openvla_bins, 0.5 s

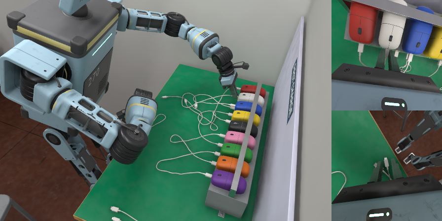R -158 131 1160, -30 87 39, -74 -47 48, 25. L 334 -76 1272, 41 78 48, -38 62 -69, 11. Base. Camera 917, 3 -74 -67

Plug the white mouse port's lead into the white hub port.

126 126 76 123 160 162 68 113 110 119 127 143 141 69 128 128 128
